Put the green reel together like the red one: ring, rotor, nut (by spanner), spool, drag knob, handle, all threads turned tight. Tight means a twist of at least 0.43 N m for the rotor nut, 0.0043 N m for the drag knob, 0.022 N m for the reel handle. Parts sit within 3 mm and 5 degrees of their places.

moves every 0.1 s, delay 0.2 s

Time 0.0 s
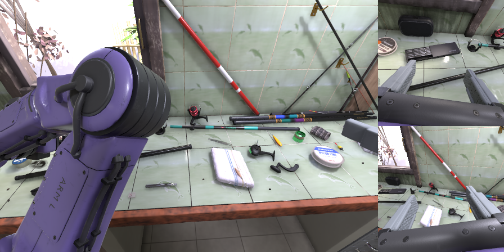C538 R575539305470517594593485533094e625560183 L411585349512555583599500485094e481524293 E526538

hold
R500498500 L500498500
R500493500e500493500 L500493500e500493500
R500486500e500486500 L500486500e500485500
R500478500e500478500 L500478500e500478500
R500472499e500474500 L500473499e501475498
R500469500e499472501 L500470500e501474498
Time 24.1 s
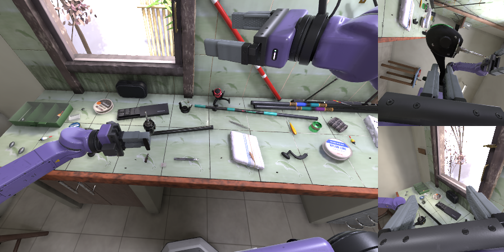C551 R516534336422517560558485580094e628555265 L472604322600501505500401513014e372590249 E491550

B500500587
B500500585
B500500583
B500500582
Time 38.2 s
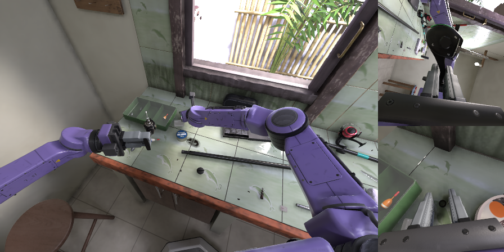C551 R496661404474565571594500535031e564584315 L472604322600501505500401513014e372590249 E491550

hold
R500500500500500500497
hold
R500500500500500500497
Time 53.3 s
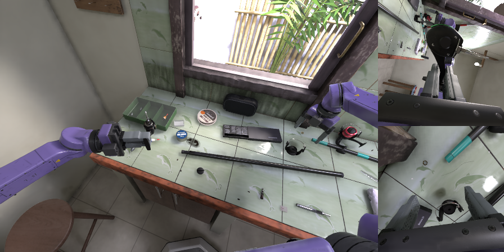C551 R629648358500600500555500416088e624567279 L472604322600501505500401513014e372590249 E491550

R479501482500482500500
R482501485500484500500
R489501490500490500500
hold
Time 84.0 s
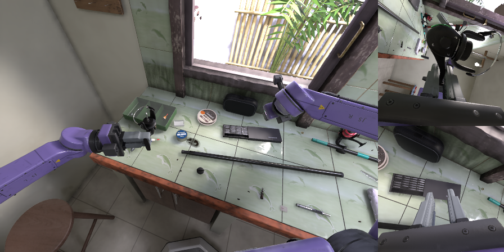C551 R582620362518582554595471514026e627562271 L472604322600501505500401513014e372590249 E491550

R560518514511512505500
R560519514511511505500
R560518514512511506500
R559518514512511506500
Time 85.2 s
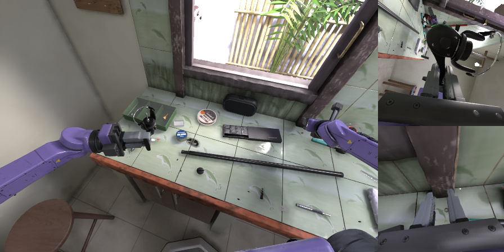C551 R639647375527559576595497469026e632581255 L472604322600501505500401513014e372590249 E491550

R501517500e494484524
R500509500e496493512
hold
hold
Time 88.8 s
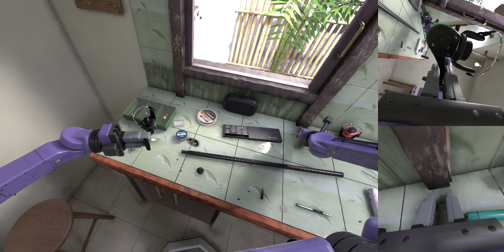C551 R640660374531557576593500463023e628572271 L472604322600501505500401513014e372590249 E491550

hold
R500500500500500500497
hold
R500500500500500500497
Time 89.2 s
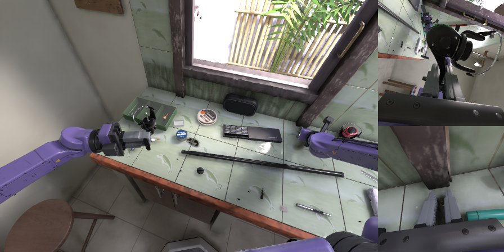C551 R640660374531557576593500463017e628572271 L472604322600501505500401513014e372590249 E491550

hold
R500500500500500500497
hold
hold
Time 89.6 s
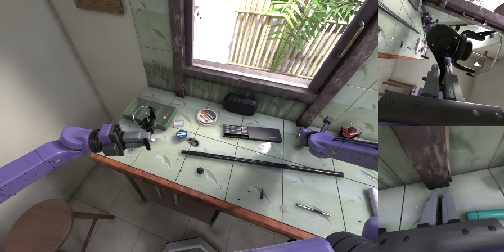C551 R640660374531557576593500463009e628572271 L472604322600501505500401513014e372590249 E491550

hold
R501500500500500500497
R501500500500500500506
hold
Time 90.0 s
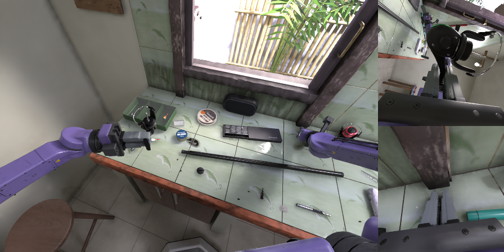C551 R640660374531557576593500463009e628572271 L472604322600501505500401513014e372590249 E491550

hold
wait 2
R501483500 L500515504500496505500
R501467499499499500500e513510467 L499529508500493510500
R498462499497497501500e513526454 L499534509500492511500
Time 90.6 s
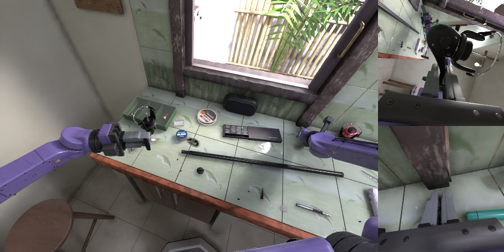C551 R640660374531557576593500463009e628572271 L472604322600501505500401513014e372590249 E491550

R495468499496494502500e509534458 L499529508500492510500
R494473500495492501500e504530471 L499524507500493508500
R495473501495492501500 L499522507500493507500
R490472498494491501500 L499527508500492508500
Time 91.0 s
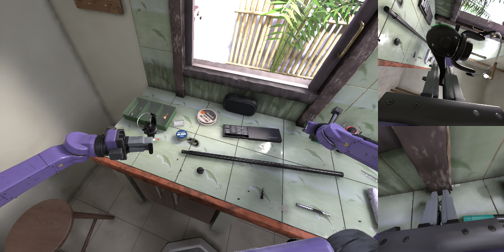C551 R640648374527560575594500466009e632579258 L472615326598514515512402514014e372590249 E491550

R477465495492487502500 L498538510501489511500
R461465491491483503500 L498547513501486513500
R446473489490481503500 L497553513502484514500
R437486487491481504500 L497553512502484513500
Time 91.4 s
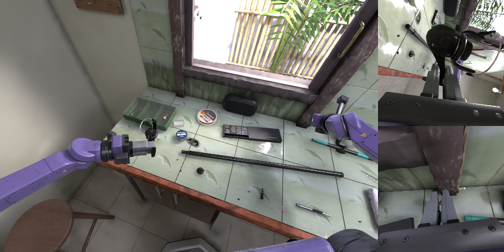C551 R634637373516567573598500479009e632584251 L471627329593525526521404516014e372591249 E491550

R432496486492480504500 L497550508502487510500
R431500485493480505500 L498543505502492506500
R431501485494479505500 L499535501501496503500
R431501485495479505500 L499525500
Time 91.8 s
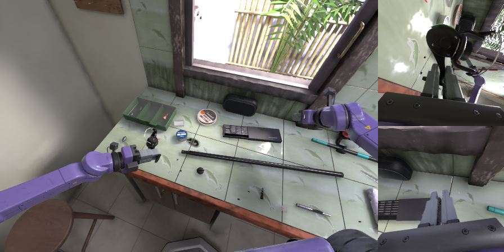C551 R612631368495574567600504502009e632584250 L471646333583537542532407519014e374593251 E491550

R431501485497479506500 L499514500
R432501485498480506500
R432501485499480507500
R432500485499480507500
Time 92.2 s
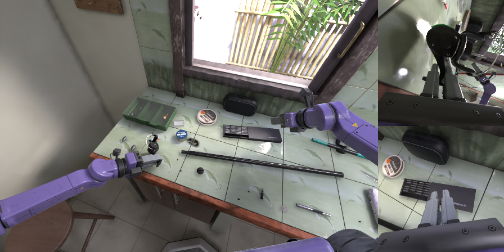C551 R587631363474577559596511527009e632581253 L470654333581538544533408519014e376599251 E491550

R431500485500480508500
R431500485502480508500
R432500484503480509500
R433499484504481510500
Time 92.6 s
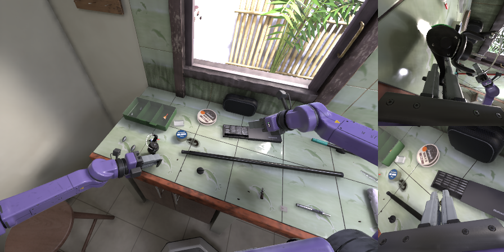C551 R562631358454574550584520550009e631575260 L470655333581538544533408520014e376599251 E491550

R433499484505481510500
R432499484506482510500e484492534
R432499484507483511500
R432498484507483512500
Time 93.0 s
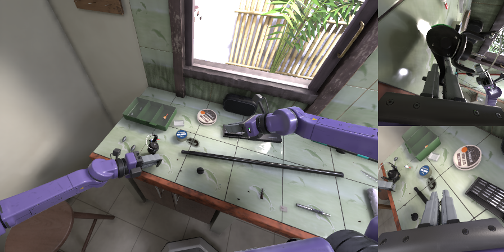C551 R537630353435565540567525570009e627567271 L470654333581538544533408520014e376599251 E491550

R433498484508484512500
R433498484509484512500
R433498484510486513500
R433498484510486514500
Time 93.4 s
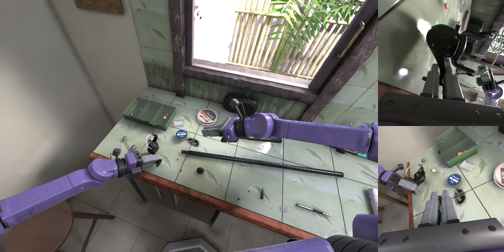C551 R513629348419551530548526584009e621569284 L470654333581538544533408520014e376599251 E491550

R434499484511487514500
R439502485511489514500
R447507488509492512500
R459512490507494509500
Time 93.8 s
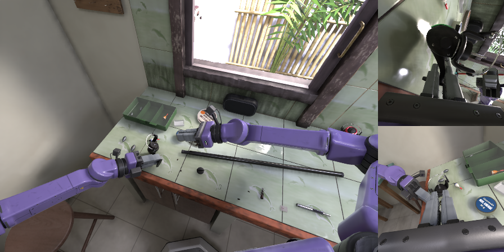C551 R489628342408534520528520594009e612583294 L470654333581538544533408520014e376599251 E491550

R473517493504497506500
R484517495
R493512497
R497505499
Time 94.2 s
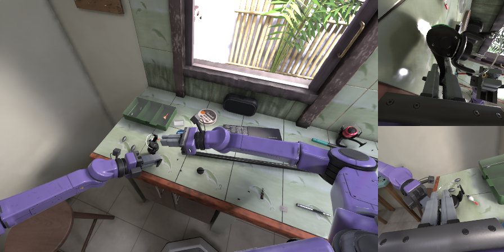C551 R475632340404522516519515597009e603601296 L470654333581538544533408520014e376599251 E491550

hold
hold
hold
hold
L501501500
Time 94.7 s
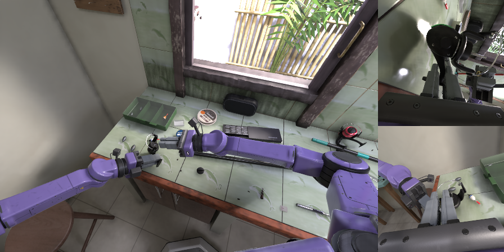C551 R474634339404522516519515597009e601604295 L470654333581538544533408520014e376599251 E491550

L501502500
L500503500
L500503500
hold
L500502500
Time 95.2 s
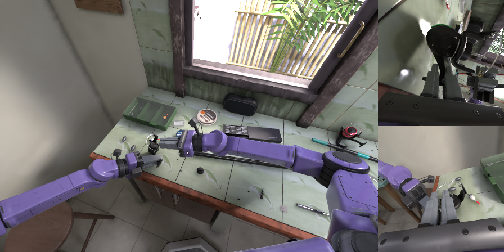C551 R474634339404522516519515597009e601604295 L470655333581538544533408520014e376599251 E491550

L499502500
L500503499
hold
L500500500
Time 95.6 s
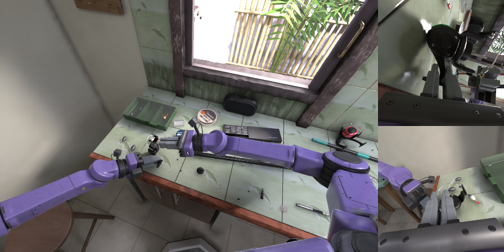C551 R474634339404522516519515597009e601604295 L470656333581538545533407519014e376600251 E491550

hold
hold
hold
hold
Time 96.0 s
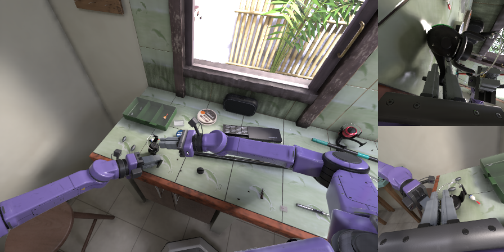C551 R474634339404522516519515597009e601604295 L470656333581538545533408519013e376600251 E491550

hold
R496499507
R492498513
R489498516501500499500
R489500514
R491503510
R494505507500500500500
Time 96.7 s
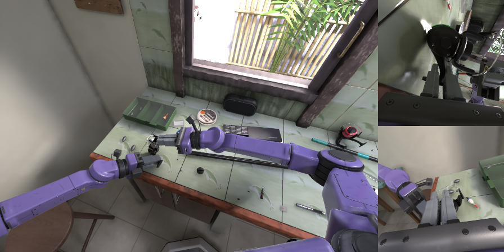C551 R471634343404522516519515597009e598604297 L470656333581538545533408519013e376600251 E491550

R496504503
hold
hold
hold
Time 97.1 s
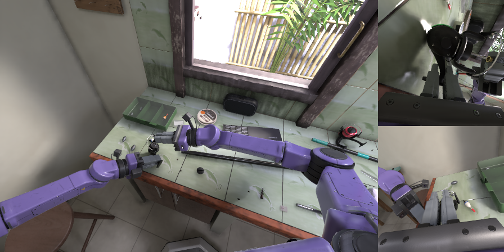C551 R469635346404523516519514597009e594605299 L470656333581538545533408519013e376600251 E491550

hold
R500502500
R499504500
R498506500
R497506500
R497506499
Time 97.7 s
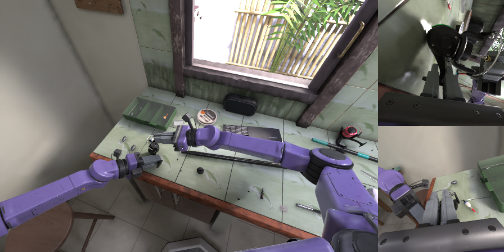C551 R468636346404523516519515597009e594606299 L470656333581538545533408519013e376600251 E491550

R497506499
R497506500
R497506500
R498506500
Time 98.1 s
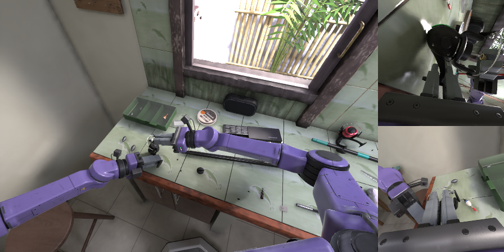C551 R467638346404523516519515597009e593608298 L470656333581538544533408519013e376600251 E491550

R498506499
R497506499
R497506499
R497506500
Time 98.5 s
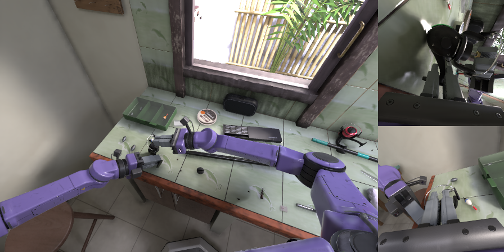C551 R466640346404523516519515597009e591610298 L470656333581538545533408519013e376600251 E491550

R498506500
R498506500
R497507499
R500500500
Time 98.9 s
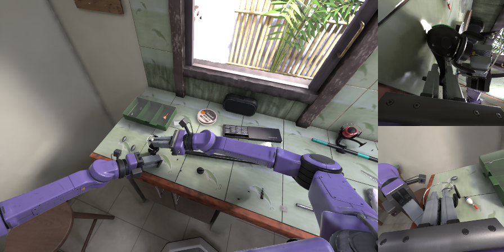C551 R465642346404522516519515597009e590611298 L470656333581538545533408519013e376600251 E491550

hold
hold
hold
hold
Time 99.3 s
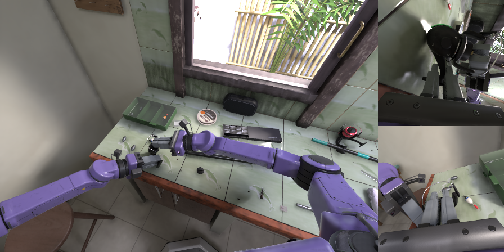C551 R465643346404523516519515597009e590611297 L470656333581538545533408519013e376600251 E491550

hold
R499500499
R498500499
R499501499
R500501500
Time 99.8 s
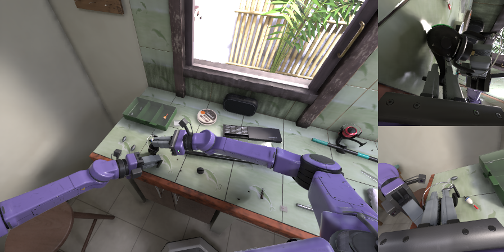C551 R465643346404523516519515597009e590611298 L470656333581538545533408519013e376600251 E491550

R501501501
R502501502
R501500501
R500500499
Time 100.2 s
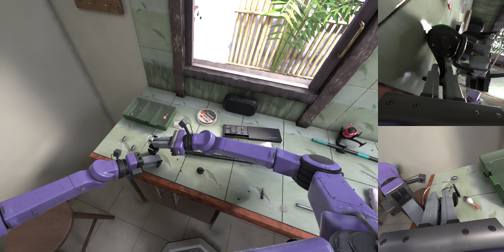C551 R465643346404523516519514597009e590612297 L470656333581538545533408519013e376600251 E491550

R500499498
R500500497
R500500499
R500500501
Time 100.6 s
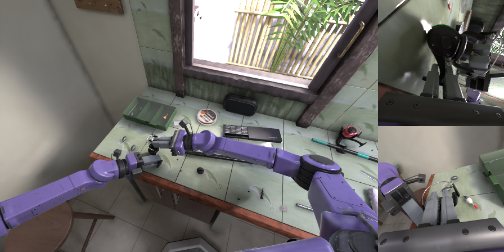C551 R465643345404523516519515597009e590612297 L470656333581538545533408519013e376600251 E491550

hold
hold
hold
hold
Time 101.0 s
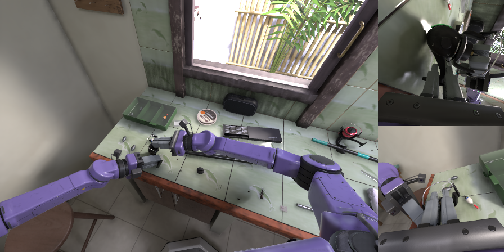C551 R465643346404523516519515597009e590612297 L470656333581538545533408519013e376600251 E491550

R499501500
R498503500
R498504500
R498505500
R498505499
R498505500500500500506
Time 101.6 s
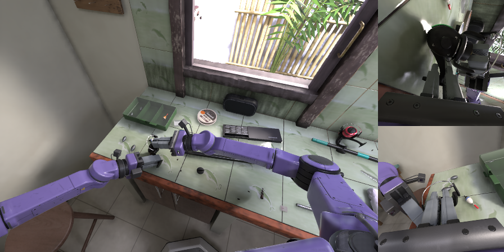C551 R465644345404523516519515597009e589612297 L470656333581538545533408519013e376600251 E491550

R500500500 L500500500500500500500
hold
hold
hold
